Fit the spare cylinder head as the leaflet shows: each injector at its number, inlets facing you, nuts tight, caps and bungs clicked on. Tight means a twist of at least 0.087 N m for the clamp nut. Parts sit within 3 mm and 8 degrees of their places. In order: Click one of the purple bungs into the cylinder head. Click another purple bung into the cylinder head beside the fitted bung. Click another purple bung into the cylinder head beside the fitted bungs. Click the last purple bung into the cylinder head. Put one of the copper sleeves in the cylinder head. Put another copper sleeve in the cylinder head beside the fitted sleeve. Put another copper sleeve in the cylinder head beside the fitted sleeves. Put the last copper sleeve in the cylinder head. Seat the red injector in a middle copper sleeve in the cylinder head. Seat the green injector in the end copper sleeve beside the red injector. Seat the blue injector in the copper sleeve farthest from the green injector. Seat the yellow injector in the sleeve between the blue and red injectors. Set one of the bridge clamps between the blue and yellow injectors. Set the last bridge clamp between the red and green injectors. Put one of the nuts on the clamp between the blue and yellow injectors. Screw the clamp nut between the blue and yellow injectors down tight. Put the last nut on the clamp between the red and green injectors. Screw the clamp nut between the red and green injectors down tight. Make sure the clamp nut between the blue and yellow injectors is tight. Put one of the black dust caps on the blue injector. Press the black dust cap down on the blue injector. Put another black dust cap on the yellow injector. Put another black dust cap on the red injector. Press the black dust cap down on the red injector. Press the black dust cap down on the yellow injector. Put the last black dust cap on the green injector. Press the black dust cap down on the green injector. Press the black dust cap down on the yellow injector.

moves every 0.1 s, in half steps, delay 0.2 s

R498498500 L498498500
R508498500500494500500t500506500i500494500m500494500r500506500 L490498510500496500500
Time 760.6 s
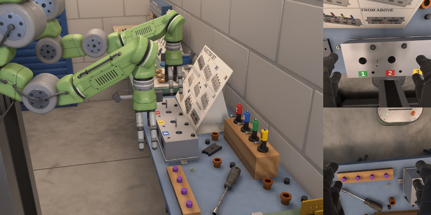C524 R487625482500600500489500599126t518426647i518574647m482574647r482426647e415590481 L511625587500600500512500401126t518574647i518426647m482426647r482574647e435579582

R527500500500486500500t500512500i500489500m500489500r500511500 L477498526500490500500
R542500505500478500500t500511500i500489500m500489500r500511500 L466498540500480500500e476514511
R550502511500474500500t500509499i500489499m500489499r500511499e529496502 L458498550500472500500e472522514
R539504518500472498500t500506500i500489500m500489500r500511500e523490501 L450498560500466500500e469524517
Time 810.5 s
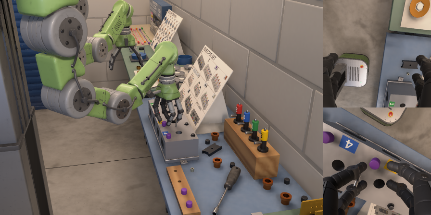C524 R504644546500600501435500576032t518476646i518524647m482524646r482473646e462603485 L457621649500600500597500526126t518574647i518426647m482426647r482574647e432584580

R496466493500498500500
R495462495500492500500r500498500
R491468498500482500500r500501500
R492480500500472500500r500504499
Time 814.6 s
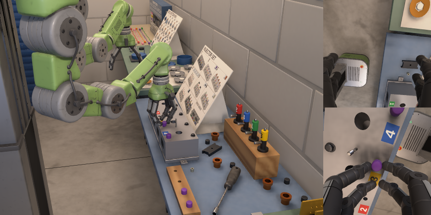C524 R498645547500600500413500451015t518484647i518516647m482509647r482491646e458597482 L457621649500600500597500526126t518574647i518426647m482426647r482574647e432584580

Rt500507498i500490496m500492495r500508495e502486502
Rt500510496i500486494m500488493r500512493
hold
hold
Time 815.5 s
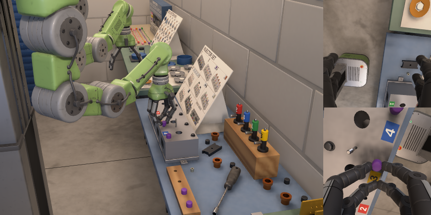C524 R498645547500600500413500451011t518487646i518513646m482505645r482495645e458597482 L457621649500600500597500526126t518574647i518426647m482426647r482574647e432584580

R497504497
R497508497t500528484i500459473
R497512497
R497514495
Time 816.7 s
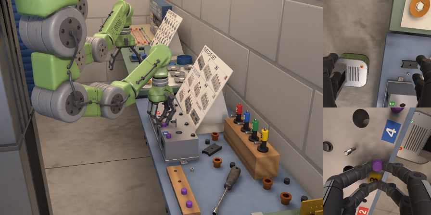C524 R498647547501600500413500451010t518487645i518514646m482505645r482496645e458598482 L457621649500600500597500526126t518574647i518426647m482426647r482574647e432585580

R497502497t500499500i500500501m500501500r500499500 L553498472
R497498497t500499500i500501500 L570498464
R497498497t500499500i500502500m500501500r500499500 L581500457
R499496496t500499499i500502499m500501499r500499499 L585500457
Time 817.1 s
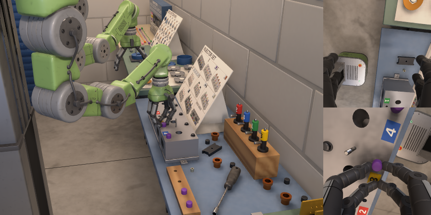C524 R498646547500600500413500451014t518485646i518515647m482507646r482493646e458597482 L468621644500600500597500526126t518574647i518426647m482426647r482574647e436585579

Rt500495500i500505500m500507500r500493500e500500500 L581498457e529494493
R498494498t500487500i500511500m500517501r500483501e500502500 L571498462e527488494
R498492498t500486500i500513500m500519501r500480501 L555498469
R498488498t500491500i500509500m500515501r500484501 L538498479
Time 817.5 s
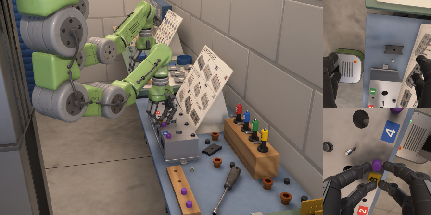C524 R498646547500600500413500451021t518481646i518518646m482510645r482490645e458597482 L483622636500600500597500526126t518574647i518426647m482426647r482574647e441585577

R499474496500502500500t500498500 L520498487
R501456494500506500500m500504500
R502436481500510500500t500501501
R506424464500516500500
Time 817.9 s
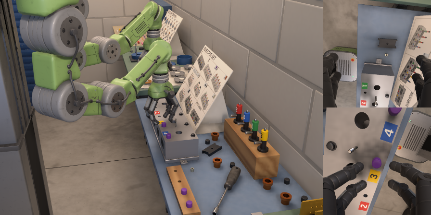C524 R498641547500600500412500452042t518471646i518529646m482528647r482472646e458595483 L491622633500600500597500526126t518574647i518426647m482426647r482574647e444584576

R516442433500522500500
R522468407498526500500
R528488393498524502500
R529496391498522500500
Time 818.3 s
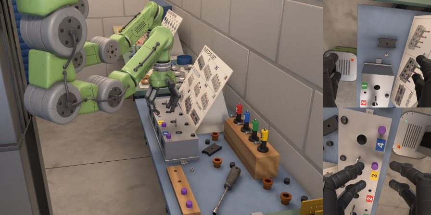C524 R501629537500600501407501464041t518471647i518529646m482529646r482472646e457591478 L491622633500600500597500526126t518574647i518426647m482426647r482574647e444584576

R527500392498522500500
R528500393498520500500
R529500391498520500500
R533500392496520501500
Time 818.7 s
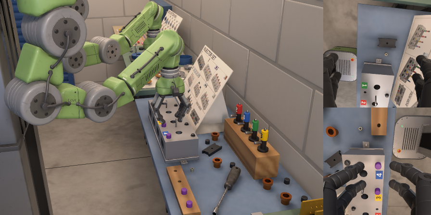C524 R507628514500600501402500480041t518471647i518529646m482529646r482472646e454591466 L491622633500600500597500526126t518574647i518426647m482426647r482574647e444584576

R540500395496520501500
R547502399498520500500
R552502402498522500500
R556500402498522498500
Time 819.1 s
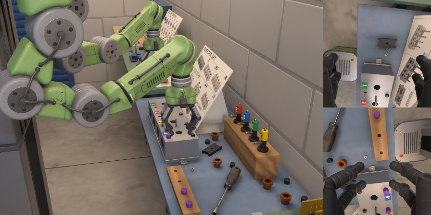C524 R516628490499600501400499496041t518471647i518529646m482529646r482472646e451590457 L491622633500600500597500526126t518574647i518426647m482426647r482574647e444584577

R551500398498520498500
R543500396498518498500
R531500393498516498500e516506482
R520500389500516498500e514510480
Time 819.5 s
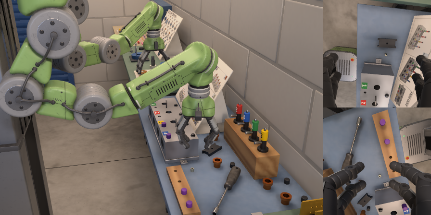C524 R526628472499600501400499509041t518471647i518529646m482529646r482472646e454590455 L491622633500600500597500526126t518574647i518426647m482426647r482574647e444584577

R514500388500518498500e512506479
R510498389498518500500e512500479
R503500395498518500500
R499500402498518500500
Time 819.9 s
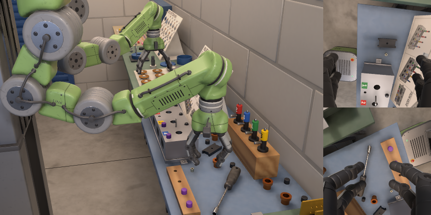C524 R530628449500600501402499522041t518471647i518529646m482529646r482472646e457590451 L491622633500600500597500526126t518574647i518426647m482426647r482574647e444585577

R493500424498514498500
R489500449498510498500
R490500474
R496498491
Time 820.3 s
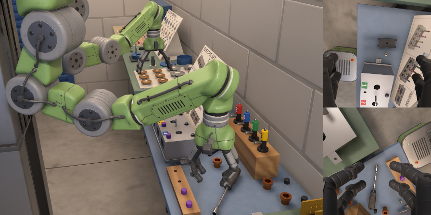C524 R530628431500600501405500533041t518471647i518529646m482529646r482472646e459590446 L491622633500600500597500526126t518574647i518426647m482426647r482574647e444585577

hold
hold
hold
B499507500
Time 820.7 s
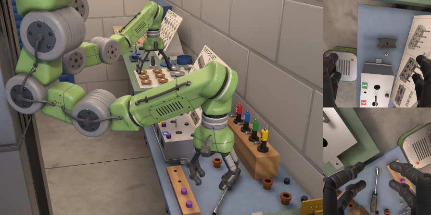C524 R529628429500600500406500534041t518471647i518529646m482529646r482472646e458590446 L491622633500600500597500526126t518574647i518426647m482426647r482574647e444585577

B497520501
B495533501
B493544501
B492551502
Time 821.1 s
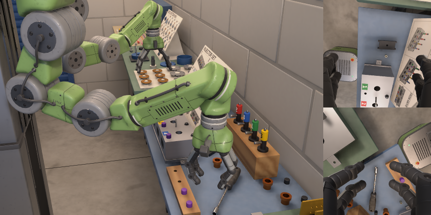C524 R528629434500600501406499534041t518471647i518529646m482529646r482472646e456590453 L489621638500600501597500526126t518574647i518426647m482426647r482574647e442585584

B491554502
B491552502
B492546502
B494536502
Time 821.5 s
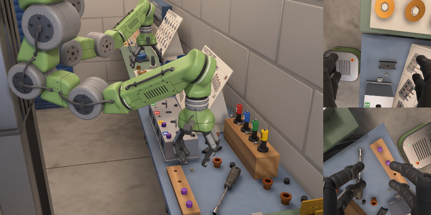C524 R520628456500600500406500533041t518471647i518529646m482529646r482472646e450590469 L480622660500600500596500527126t518574647i518426647m482426647r482574647e436585600

B497523501
B499510500
hold
hold
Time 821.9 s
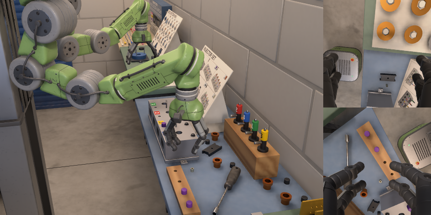C524 R516628469500600500406500533041t518471647i518529646m482529646r482472646e446590484 L475622673500600500596500527126t518574647i518426647m482426647r482574647e430585615

hold
hold
hold
hold
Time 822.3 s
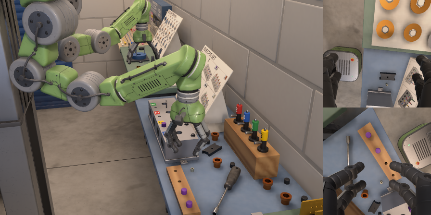C524 R517629468500600501406500533041t518471647i518529646m482529646r482472646e445590485 L476621671500600500596500527126t518574647i518426647m482426647r482574647e430585615

hold
hold
hold
hold
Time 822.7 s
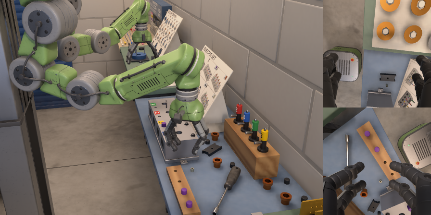C524 R516628469500600500406500533041t518471647i518529646m482529646r482472646e445590485 L475622672500600500596500527126t518574647i518426647m482426647r482574647e430585616

R498514498500510500500
R500530498500520500500
R502544498500526500500
R503550497500530498500e496530501
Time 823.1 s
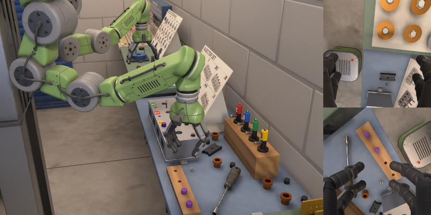C524 R516632468500600500408500539041t518471647i518529646m482529646r482472646e445593485 L476622672500600500596500527126t518574647i518426647m482426647r482574647e430585615

R503554495500532498500
R503554495500534500500
R501554496500534500500
R501552496500532498500
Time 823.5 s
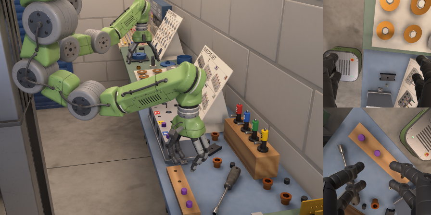C524 R518643468500600500420500560041t518471647i518529646m482529646r482472646e445600485 L476622672500600500596500527126t518574647i518426647m482426647r482574647e430585616

R502544498500528498500
R502534498500522498500
R500520498
R498506498500504500500
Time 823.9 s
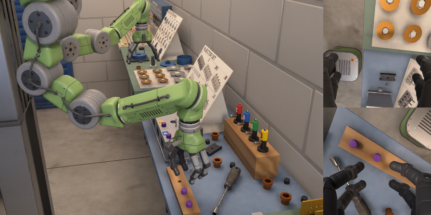C524 R518652467500600500433500574041t518471647i518529646m482529646r482472646e445605485 L476622672500600500596500527126t518574647i518426647m482426647r482574647e430585615

hold
hold
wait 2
R498524498t500506500i500495500m500495500r500505500
R498546500t500512500i500489500m500489500r500511500
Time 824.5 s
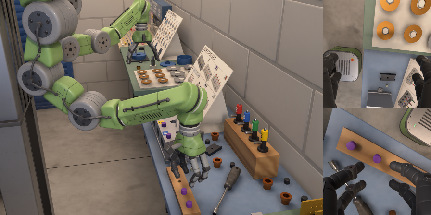C524 R518654467500600500435500576041t518471647i518529646m482529646r482472646e445606485 L476622672500600500596500527126t518574647i518426647m482426647r482574647e430585615

R498548500t500513500i500489500m500488500r500512500
R500536498502498498500t500513500i500489500m500488500r500512500
R498520498t500506500i500489500m500490500r500510500
Rt500505500i500496500m500495500r500505500
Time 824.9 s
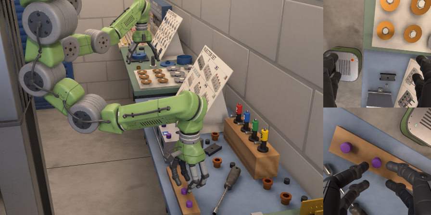C524 R518662467500600500435500576020t518483647i518519646m482519647r482481647e444610485 L476622672500600500596500527126t518574647i518426647m482426647r482574647e430585616

Rt500502499i500499499m500499499r500501499
Rt500507497i500495498m500496498r500504498
Rt500510496i500489496m500491496r500509496
Rt500510496i500487495m500490496r500510496
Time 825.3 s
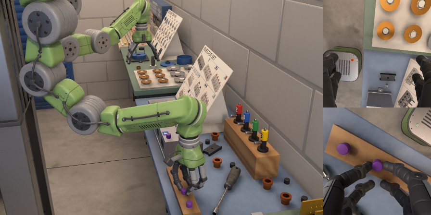C524 R518663467501600500435500576014t518486648i518517647m482513646r482488646e444610485 L475622672500600500596500527126t518574647i518426647m482426647r482574647e430585615

hold
R498498500r500504498
R498482500
R498462498500498500500
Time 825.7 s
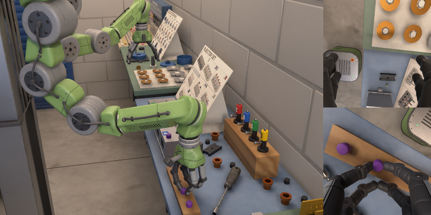C524 R518663467500600500435500576012t518488647i518516646m482507644r482494644e444610485 L476622672500600500596500527126t518574647i518426647m482426647r482574647e430585616

R498438498500488500500
R498424500500478500500
R499410506500470500500
R499406515500466502500
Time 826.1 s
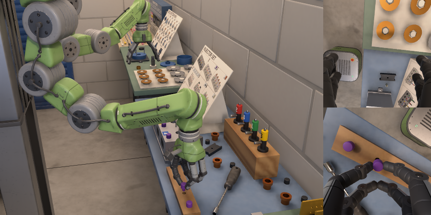C524 R518656467501600500432500573012t518488647i518516646m482507644r482494644e444607485 L476622672500600500596500527126t518574647i518426647m482426647r482574647e430585615

R499422533500464502500
R500448553500462502500
R497474568500462502500
R493488579500464500500
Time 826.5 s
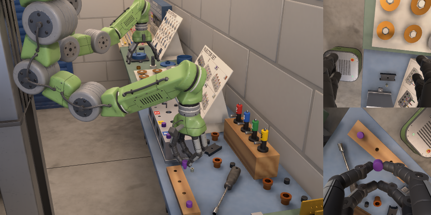C524 R518638471501600500417501555012t518488647i518516646m482507644r482494644e446598485 L476622672500600500596500527126t518574647i518426647m482426647r482574647e430585616

R491496588502464500500
R489498597502464502500
R484500602502466502500
R480500603502466500500
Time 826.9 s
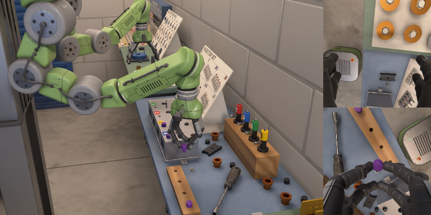C524 R518634488500600500405501531012t518488647i518516646m482507644r482494644e444595489 L476622672500600500596500527126t518574647i518426647m482426647r482574647e430585615

R471500601502466500500
R462500597502464500500
R455498592502464500500
R454500586502464500500
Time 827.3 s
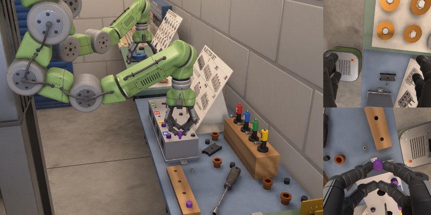C524 R512635512500600500400500502012t518488647i518516646m482507644r482494644e441595494 L476622672500600500596500527126t518574647i518426647m482426647r482574647e430585615

R455502584502464502500
R459504585502464502500
R465506592502466502500
R470508597502468500500
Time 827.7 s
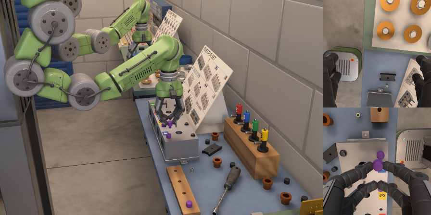C524 R504635529500600500402500478012t518488647i518516646m482507644r482494644e438595496 L476622672500600500596500527126t518574647i518426647m482426647r482574647e430585615

R473508600502468500500
R473508598502466500500
R474508588502468502500
R479508572502472500500
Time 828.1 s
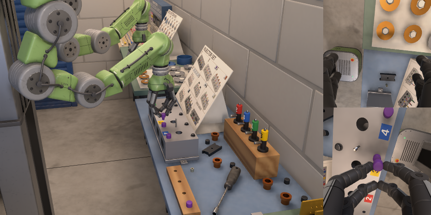C524 R498637550500600500411500455012t518488647i518516646m482507644r482494644e441596503 L476622672500600500596500527126t518574647i518426647m482426647r482574647e430585615

R484506557502478500500
R489504541502486500500
R495500522502492500500
hold
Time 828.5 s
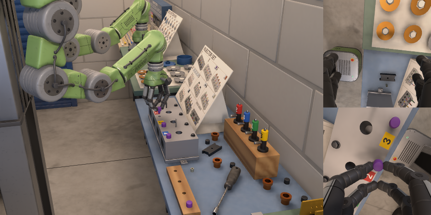C524 R493639568500600499423499436012t518488647i518516646m482507644r482494644e444596512 L476622672500600500596500527126t518574647i518426647m482426647r482574647e430585615

hold
hold
R502506498502502500500
R503514497
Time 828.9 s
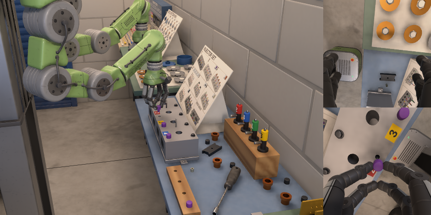C524 R493639570500600500424500435012t518488647i518516646m482507644r482494644e445596513 L476622672500600500596500527126t518574647i518426647m482426647r482574647e430585615

R503516497502500500500
R502514498
R501514496
R499514496
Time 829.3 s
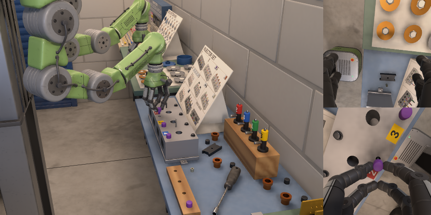C524 R493641570500600500424500435012t518488647i518516646m482507644r482494644e445598513 L476622672500600500596500527126t518574647i518426647m482426647r482574647e430585615

R498514498
R498510498
hold
R500506498
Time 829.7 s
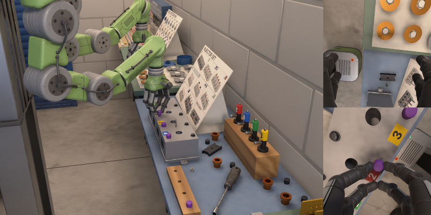C524 R494644570500600501424500435012t518488646i518516646m482507644r482494644e444599512 L476622672500600500596500527126t518574647i518426647m482426647r482574647e430585615

hold
R499504496
Rt500510496i500484495m500493497r500507497
R501502494t500517492i500474489m500484492r500516492
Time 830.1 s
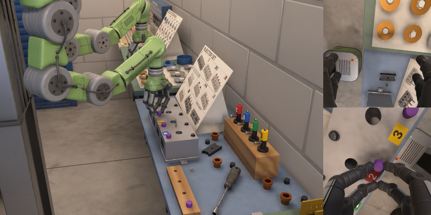C524 R494645570500600501424501435012t518488646i518517646m482507644r482494644e444600512 L476622672500600500596500527126t518574647i518426647m482426647r482574647e430585615

R502502491t500522488i500468483m500477486r500523486
Ri500468484m500478487r500522487
R499504494t500522489
R499508496i500469485
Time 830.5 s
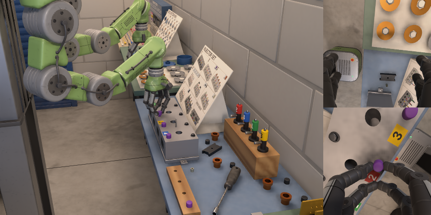C524 R494645569500600501424500435011t518489646i518516646m482505643r482495643e444600512 L476622672500600500596500527126t518574647i518426647m482426647r482574647e430585615

R499512496i500469484
R497516495
R497516495
R497518495
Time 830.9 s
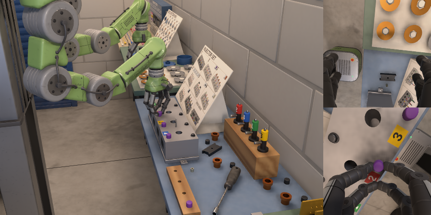C524 R494645569500600501424501435011t518489646i518516646m482505643r482495643e444600512 L475622672500600500596500527126t518574647i518426647m482426647r482574647e430585615

R497520495
hold
hold
R495516495
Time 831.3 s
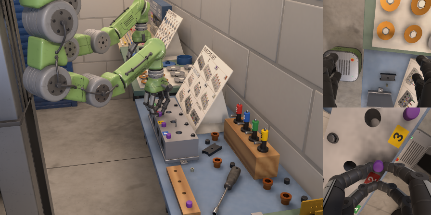C524 R494646569501600501424501435010t518489646i518516645m482505643r482495643e444600512 L475622672500600500596500527126t518574647i518426647m482426647r482574647e430585615

R495512495
R495512497
R493514497
R493516497
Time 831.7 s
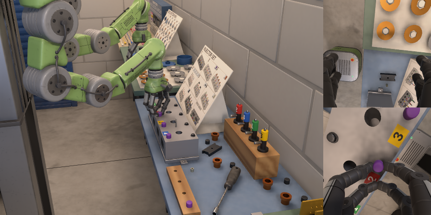C524 R494646569501600501424501435010t518489646i518516645m482505643r482495643e444601512 L475622672500600500596500527126t518574647i518426647m482426647r482574647e430585616

R495514497
R495516495
hold
R497518495
